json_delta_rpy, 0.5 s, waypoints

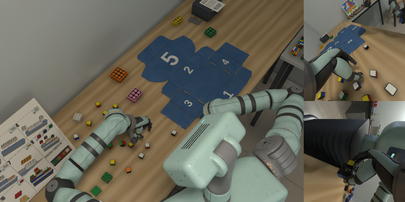R 261 -98 89, 10 70 -71, -99 14 0, 51, tips 12 7 104, 20 71 105, 6 71 106. L 461 0 60, -19 -7 -98, -34 94 0, 19, tips 12 -18 104, 13 -61 106, 5 -37 62. Base. Camera -49 247 1185, 47 -26 -84, -49 -87 -1

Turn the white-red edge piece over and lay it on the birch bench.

{"right": {"position": {"x": -0.1, "y": -0.1, "z": 0.2}, "grip": 0.44, "thumb": {"thumb_x": 8.0, "thumb_y": 57.9, "thumb_z": -29.1}, "index": {"index_x": -3.2, "index_y": -30.3, "index_z": -8.0}, "middle": {"middle_x": -1.8, "middle_y": -32.1, "middle_z": -12.1}}, "left": {"position": {"x": -4.6, "y": -104.6, "z": -4.5}, "rotation": {"roll": -8.2, "pitch": 21.3, "yaw": 7.1}, "thumb": {"thumb_x": 0.2, "thumb_y": 0.5, "thumb_z": 0.0}, "index": {"index_x": -0.2, "index_y": 1.1, "index_z": -0.1}, "middle": {"middle_x": -0.2, "middle_y": -0.2, "middle_z": -0.2}}, "base": {"forward": -0.1, "left": 0.7, "turn_left": 0.0}}
